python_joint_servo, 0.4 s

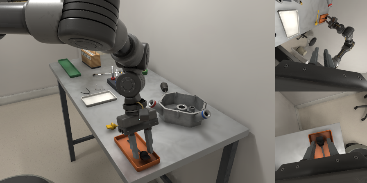R joints 101 52 -131 102 -72 -13 49, 461 -511 31, 0 -35 -94, -100 -1 0, 38. L joints 90 20 -104 78 -21 56 -12, 527 -34 226, -45 -82 -36, 9 -44 89, 18. Torso joints 716. Camera 181 -959 499, 45 77 -45, 87 -50 1
right.servo_j([1.763, 0.912, -2.292, 1.780, -1.257, -0.232, 0.850])
right.gripper.move(0.038)
left.servo_j([1.578, 0.354, -1.809, 1.362, -0.374, 0.981, -0.201])
left.gripper.move(0.018)
torso.move(0.716)

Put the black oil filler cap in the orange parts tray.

right.servo_j([1.909, 0.947, -2.287, 1.921, -1.372, -0.205, 0.936])
left.servo_j([1.577, 0.355, -1.810, 1.362, -0.373, 0.981, -0.203])
torso.move(0.717)
